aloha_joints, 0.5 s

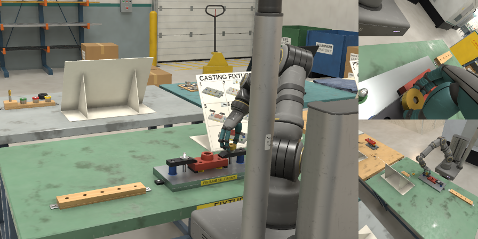R joints 51 31 33 93 13 83 -129, 413 -87 88, 0 -1 -100, -29 96 -1, 27, tips 11 19 104, 20 59 105, 5 59 104. Torso joints 524. Base. Camera -764 694 578, 86 -43 -28, -44 -90 2
[0.885, 0.539, 0.580, 1.621, 0.230, 1.447, -2.253, 0.33, 0.011, 0.019, 0.104, 0.020, 0.059, 0.105, 0.005, 0.059, 0.104, 0.524, 0.000, 0.000, 0.000]

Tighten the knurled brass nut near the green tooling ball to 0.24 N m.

[1.016, 0.031, 0.517, 2.221, 0.856, 0.711, -1.624, 0.15, 0.017, 0.048, 0.094, 0.018, 0.044, 0.101, 0.005, 0.045, 0.100, 0.524, 0.000, 0.000, 0.000]
